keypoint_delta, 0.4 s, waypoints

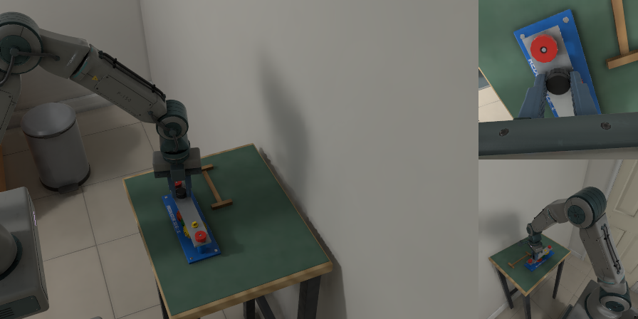R -164 947 962, 0 100 0, 99 0 11, 26. Base. Camera 1014, -1 66 75, 100 2 0

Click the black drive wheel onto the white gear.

R500500500485500498515500502 B500500500
